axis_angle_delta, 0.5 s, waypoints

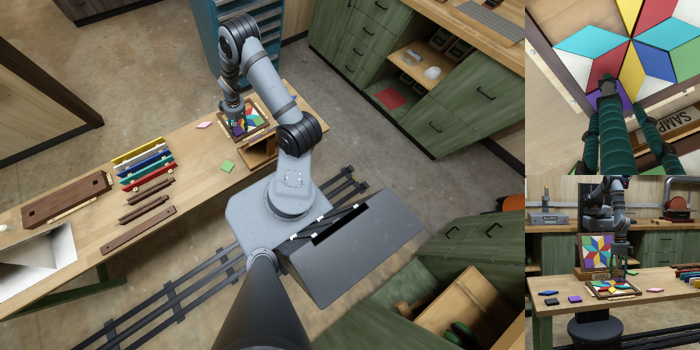R 546 -53 38, 0 1 -100, 26 -96 -1, 64. Base. Camera -12 139 840, 31 -19 -93, -52 -85 0

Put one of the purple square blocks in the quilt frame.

position: -0.1 0.0 0.0; gripper: 7.9
